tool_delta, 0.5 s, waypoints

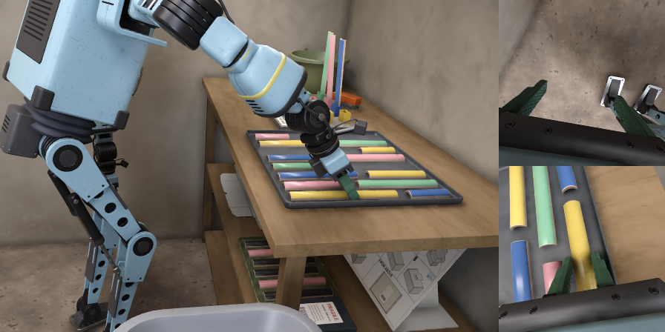R 256 446 946, 57 82 10, 17 0 -98, 31. L -500 909 1693, 1 100 0, 61 0 -79, 110. Base. Camera 1287, 3 39 92, 100 -7 0

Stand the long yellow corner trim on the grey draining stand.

R540463463493499462470 L500500500 B500500500
